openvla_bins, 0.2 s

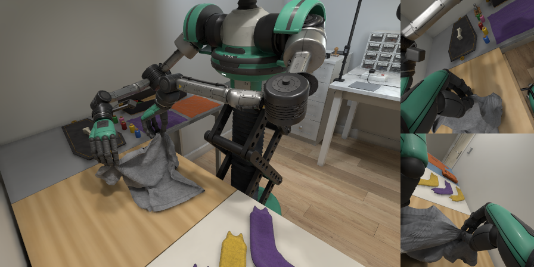R -268 85 724, 17 98 13, 27 8 -96, 0, tips 16 43 123, 21 57 126, 4 55 125, -12 50 122, -27 52 109. L -144 1 836, 12 88 46, 88 12 -46, 0, tips 16 -43 123, 22 -56 126, 4 -54 124, -12 -50 121, -28 -52 109. Base. Camera 1330, -5 -87 -50

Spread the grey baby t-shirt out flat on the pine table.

131 117 117 128 128 128 0 128 128 128 128 128 128 128 128 128 128 128 128 128 128 128 134 116 115 130 126 131 0 128 128 128 128 128 128 128 128 128 128 128 128 128 128 128 128 128 128
